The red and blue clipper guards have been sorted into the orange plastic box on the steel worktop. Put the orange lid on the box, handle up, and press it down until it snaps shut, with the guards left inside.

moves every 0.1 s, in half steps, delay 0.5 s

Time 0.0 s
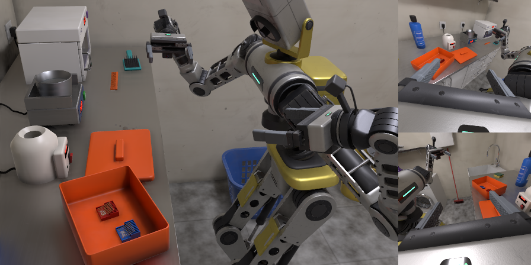C531 R482612541516518403402492482110e506662616 L538598423426529560564502577110e607645412

hold
L490504503500498496500
L474508506497496490500
L451514513495490484500
L431524519494486476500
L419528523492482472500
L414530528490480473500e474448466
L412532532490480473500e459444461
L412534536490480473500e449436459
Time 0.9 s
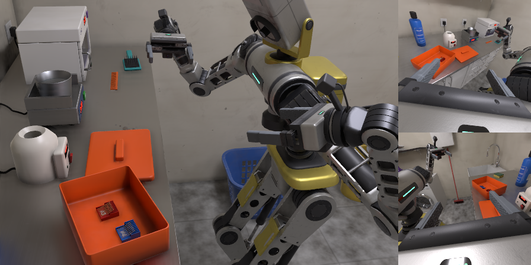C531 R482612541516519403402492482110e506662616 L532600425426535557561499580110e607642410

L414536540490478475500e435436460
L417536544489478479500
L419536545489480481500
L421538549489480481500
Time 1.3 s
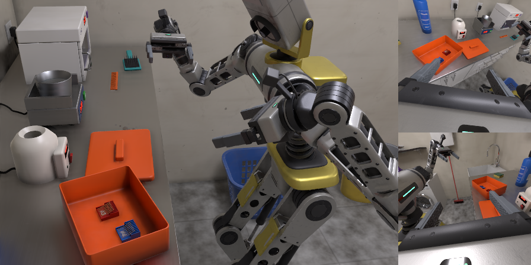C531 R482612541516518403402492482110e506662616 L511607432429557542547493588110e601630403

L423540553489480483500
L426540557491480485500
L430540559491480487500e377450512
L434542562491482489500e379456524
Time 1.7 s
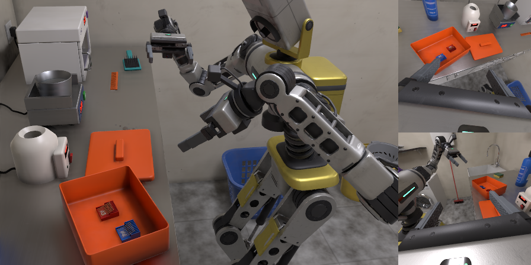C531 R482612541516519403402492482110e506662616 L495615441434570528533494594110e584616395

L438542566491482491500
L440544568493484492500
L444544570494484494500
L451546573496486494500
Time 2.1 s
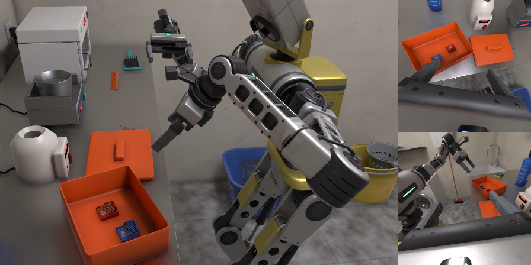C531 R482612541516519403402492482110e506662616 L479624453441579513519498598110e556606395

L453548577498486494500
L457548579498486496500e415494572
L461548579500486498500e425498575
L465548580502488498500
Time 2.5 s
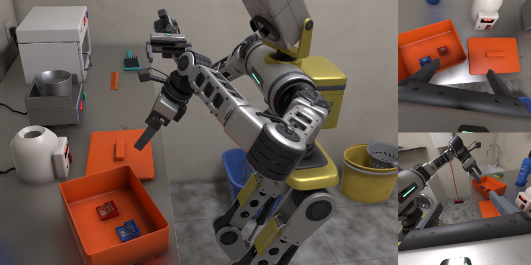C531 R482612541516519403402492482110e506662616 L467633468445583502507503600110e531600405

L471548582504488498500
L475546582504488498500
L482538567504490500500
L489528547506492500500
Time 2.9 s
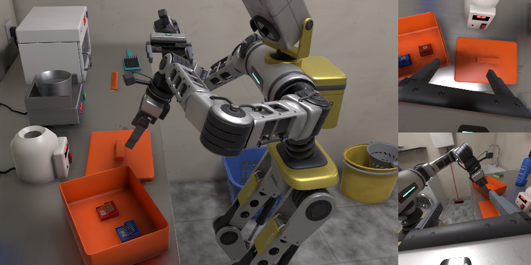C531 R482612541516519403402492482110e506662616 L457644486448585495496504600110e512599422

L496514524
L499504510502498500500
hold
hold
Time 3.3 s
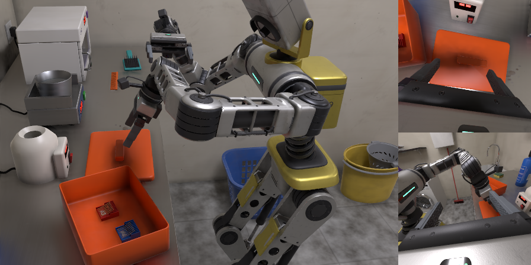C531 R482612541516518403402492482110e506662616 L452655504451587492486501599110e500603438

L498504498
L492518499
L484536497
L476546496
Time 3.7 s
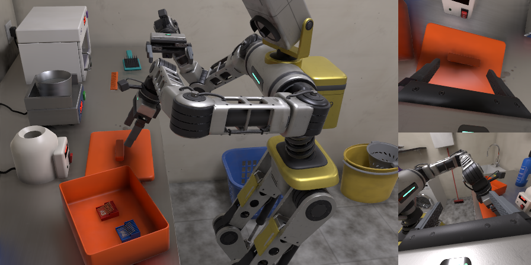C531 R482612541516518403402492482110e506662616 L451656506451587493485500599110e499604441

L474550494
L478540495
L486526497
L492512499
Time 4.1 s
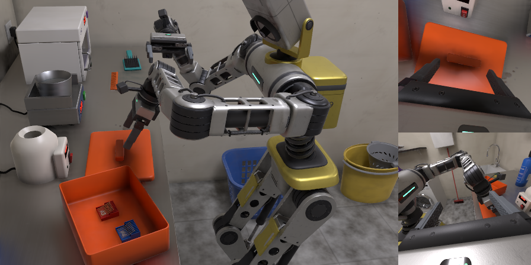C531 R482612541516518403402492482110e506662616 L449661506451587493485500599110e498606442

L498504500
hold
hold
L500500500500500502460
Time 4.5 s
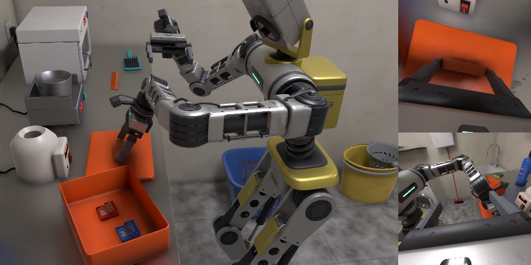C531 R482612541516518403402492482110e506662616 L445668505451587493485500599110e498611443

L500500500500500500460
L500500500500500500460
L500500500500500500490
L500496500500500500490
L500478500500500500490
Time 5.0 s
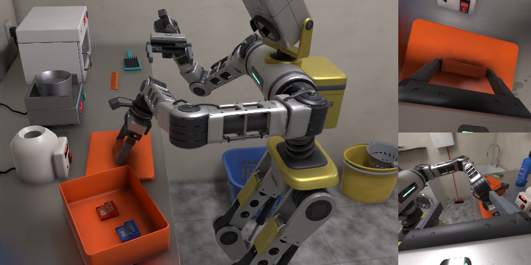C531 R482612541516518403402492482110e506662616 L445669505451587493485500599110e498612443

L500456500
L500428500e504456502
L500404498
L505394490
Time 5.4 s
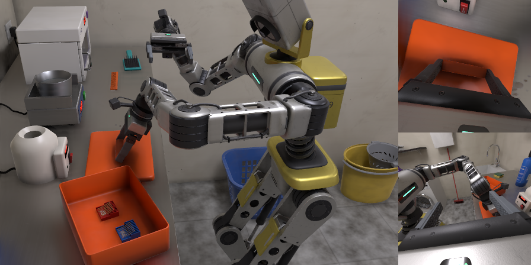C531 R482612541516518403402492482110e506662616 L445669505450587493485500599099e498612443

L513402477500498500500
L523430446500492500500
L533462416500488500500
L535486397500486500500
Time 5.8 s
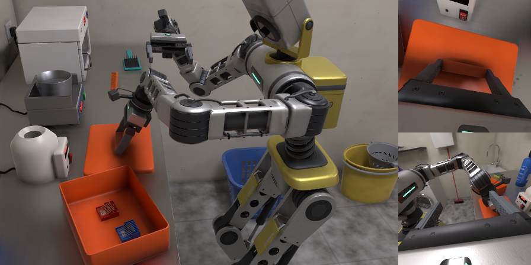C531 R482612541516518403402492482110e506662616 L445654505450586493485500599099e499603442

L531498394500484498500
L525504394498484498500
L521506392498484500500e560508432
L517508389500484500500e564512436
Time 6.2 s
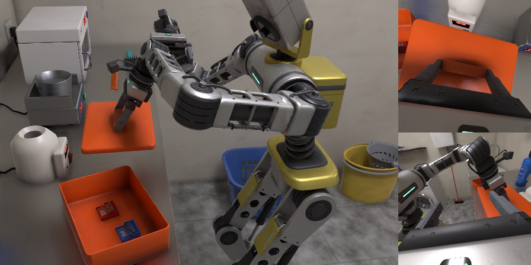C531 R482612541516518403402492482110e506662616 L449638494450586490480499598099e505597433

L511508389500484500500e562516444
L505510389500486498500e557520454
L499510392500486500500e554516462
L491512394500486500500
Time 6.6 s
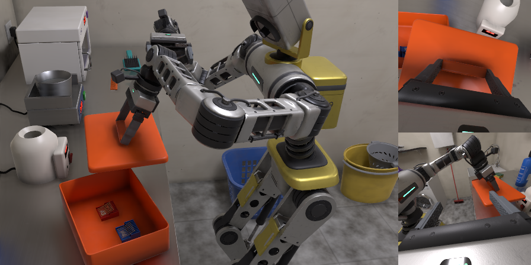C531 R482612541516518403402492482110e506662616 L454638473452587485470500595099e517598416

L488516405498488500500
L488524433498492500500
L491524460
L495514484500498500500
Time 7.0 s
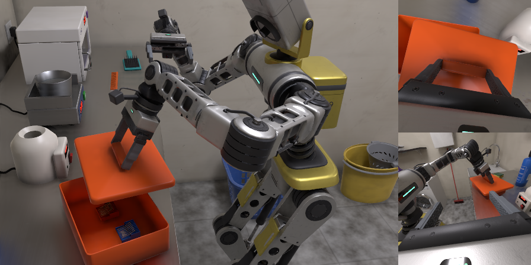C531 R482612541516518403402492482110e506662616 L456640449455587480460500592099e530602405

L500504496
hold
hold
L502506500500500502500
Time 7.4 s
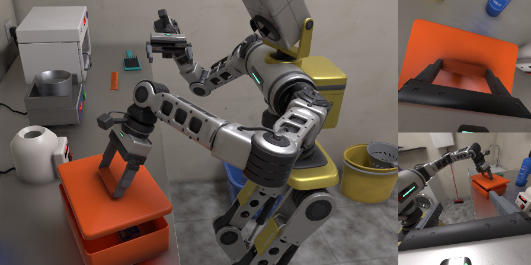C531 R482612541516518403402492482110e506662616 L453645430456587476453500588099e535606402

L502514502
L502520502500500502500
L500522502
L500522500
L500520500
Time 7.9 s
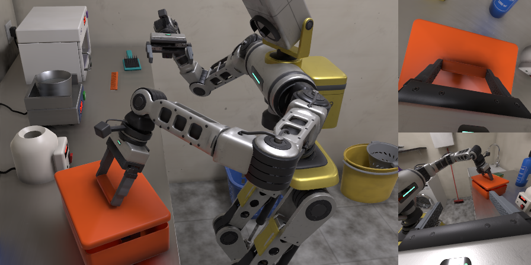C531 R482612541516518403402492482110e506662616 L453646430456587476452500588099e536606401

L500518500
L500518500
L500520500
L502528500
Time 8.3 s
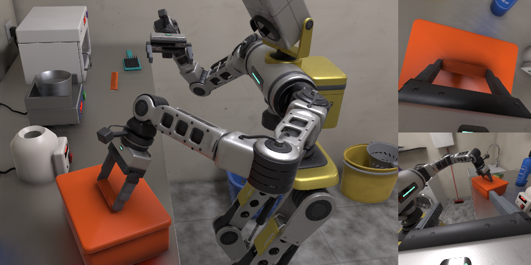C531 R482612541516518403402492482110e506662616 L453651430455586476452499588099e536608401

L502532500
L502534500
L502532502
L502526502
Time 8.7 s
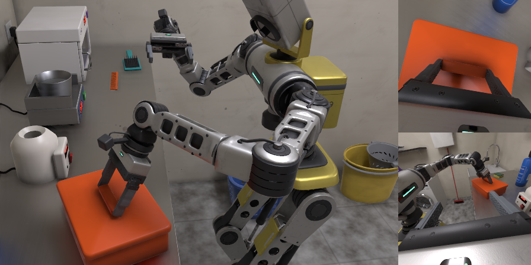C531 R482612541516518403402492482110e506662616 L453653430455586476452500588099e536609401

L502514502
L502502502
L502500502
hold
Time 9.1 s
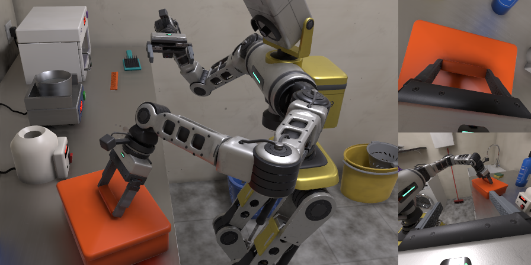C531 R482612542516518403402491482110e507662616 L453654430453585475452499588099e536610401

L500498500
hold
L500500500502500498511
hold
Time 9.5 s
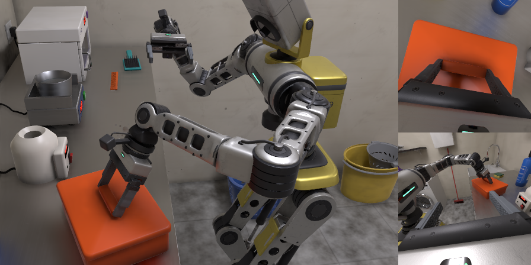C531 R482612541516518403402492482110e506662616 L453654430454585476452500588099e536610401

hold
hold
L500496500
L500480500
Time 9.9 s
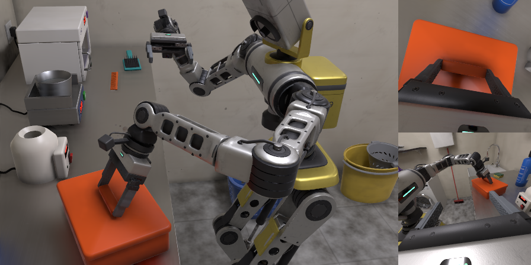C531 R482612541516518403402492482110e506662616 L453654430455586476452499588099e536609401

L502460502e500482502
L506434504e500470504
L512414507
L529412516
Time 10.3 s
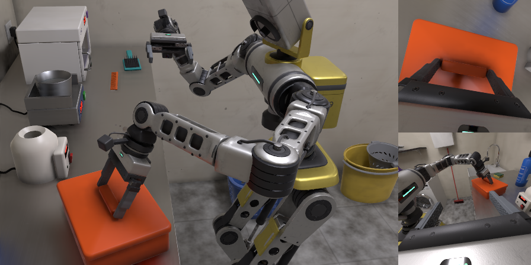C531 R482612541516518403402492482110e506662616 L453653430455586477452499588110e536609401

L542424523
L539448521
L531472516
L516490507
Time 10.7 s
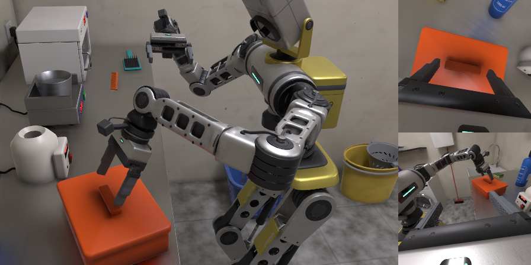C531 R482612541516518403402492482110e506662616 L455640431455586477452499588110e536604401

hold
L500500500
hold
hold
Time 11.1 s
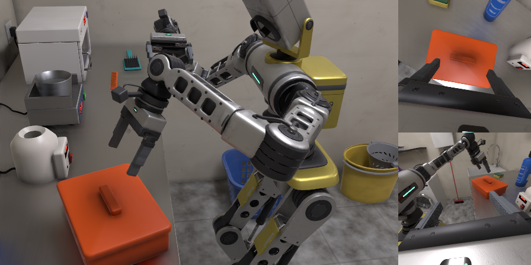C531 R482612541516518403402492482110e506662616 L463628435455586476452499588110e539600401

hold
hold
hold
hold
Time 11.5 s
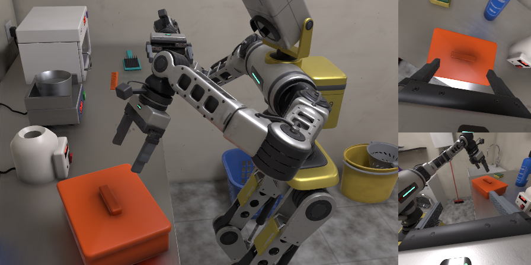C531 R482612541516518403402492482110e506662616 L463627435455586477452499588110e539600401

hold
hold
hold
hold
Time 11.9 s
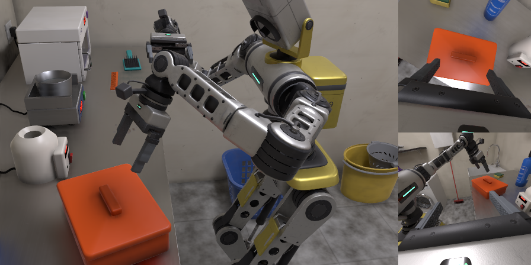C531 R482612541516518403402492482110e506662616 L463627435455586477452499588110e539600401

done
